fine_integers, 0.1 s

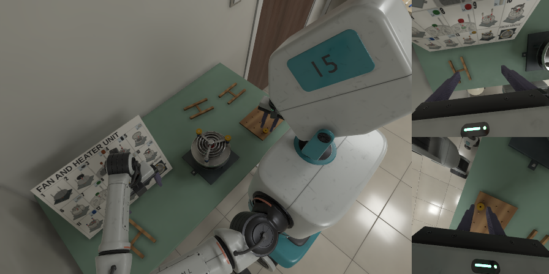R 296 -259 875, 0 1 -100, 96 27 0, 35. L 391 363 999, 0 0 -100, 0 -100 0, 124. Camera 59 388 1809, 37 -37 -85, -71 -71 0
29615,-25860,87513,-18939,-25025,-74,3513,39061,36319,99876,31406,78,0,12433

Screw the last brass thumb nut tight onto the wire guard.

29713,-25903,87346,-18990,-25009,-52,3513,39096,36336,99890,31398,85,19,12433
